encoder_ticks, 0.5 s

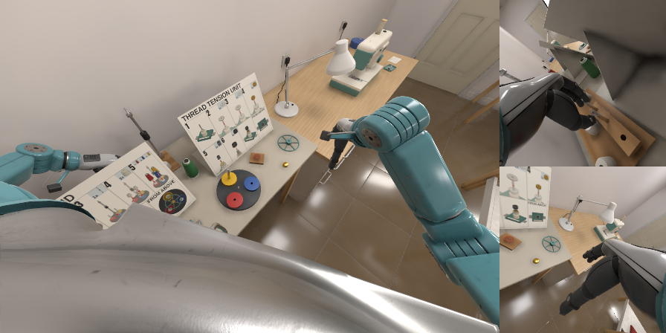R joints 43 24 -44 120 21 -105 51, 456 -123 1143, 0 0 -100, 100 0 0, 96, tips 15 -12 123, 21 106 124, 4 106 125. L joints -36 65 18 65 130 -61 -100, 253 587 968, 9 -8 -99, -75 65 -12, 30, tips 15 -24 125, 24 -69 125, 7 -69 125. Torso joints 489. Base. Head 17 58. Camera 89 21 1532, 51 16 -84, 30 -95 0
2539,2322,1552,3409,2290,855,2626,96,15,-12,123,21,106,124,4,106,125,1643,2792,2256,2785,3529,1354,907,30,15,-24,125,24,-69,125,7,-69,125,489,0,0,2048,2246,2703

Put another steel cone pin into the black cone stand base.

2539,2322,1552,3409,2290,855,2626,96,15,-12,123,21,106,124,4,106,125,1792,2747,2144,2675,3493,1328,851,16,16,-33,125,24,-61,125,7,-61,125,489,0,0,2048,2246,2703
